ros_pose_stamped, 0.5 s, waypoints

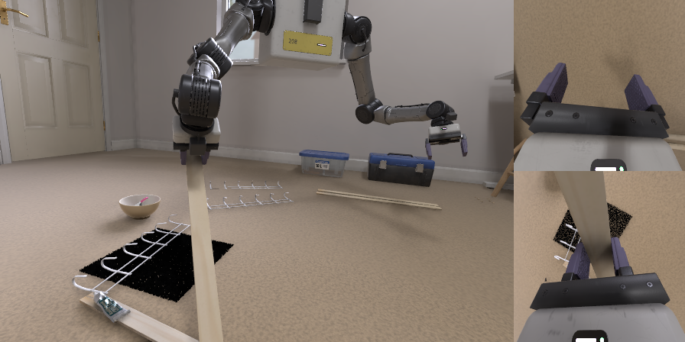R 472 -456 313, -67 -3 -75, -4 100 0, 36. L 377 447 312, 49 -20 -85, -67 -70 -22, 94. Base. Camera 1124 -494 412, -94 28 -20, 28 96 5
right_pose: {position: {x: 0.4725, y: -0.4564, z: 0.3128}, orientation: {x: 0.020, y: -0.934, z: 0.006, w: 0.357}}
right_gripper: {position: 0.0364}
left_pose: {position: {x: 0.3767, y: 0.4468, z: 0.3120}, orientation: {x: -0.882, y: 0.385, z: -0.274, w: 0.008}}
left_gripper: {position: 0.0940}
base: {forward: 0.0000, left: 0.0000, turn_left: 0.000}

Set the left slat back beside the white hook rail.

right_pose: {position: {x: 0.4686, y: -0.4531, z: 0.2957}, orientation: {x: 0.019, y: -0.934, z: 0.009, w: 0.355}}
right_gripper: {position: 0.0008}
left_pose: {position: {x: 0.3771, y: 0.4470, z: 0.3122}, orientation: {x: -0.882, y: 0.385, z: -0.274, w: 0.008}}
base: {forward: 0.0001, left: 0.0001, turn_left: 0.000}
